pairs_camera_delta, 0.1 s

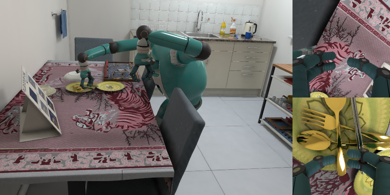R -432 -74 1834, 2 85 52, 43 -48 77, 22, tips 0 -20 130, 12 19 130, -12 19 131. L -24 -78 1232, -6 92 39, -79 20 -58, 21, tips 0 20 130, 12 -18 130, -12 -18 130. Base. Camera 690, 6 -92 -38

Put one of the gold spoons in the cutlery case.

R: position x=+0 y=+4 z=+2 grip=+1 thumb thumb_x=+0 thumb_y=+0 thumb_z=+0 index index_x=+0 index_y=+0 index_z=+0 middle middle_x=+0 middle_y=+0 middle_z=+0 | L: grip=+1 thumb thumb_x=+0 thumb_y=+1 thumb_z=+0 index index_x=+0 index_y=+0 index_z=+0 middle middle_x=+0 middle_y=+0 middle_z=+0
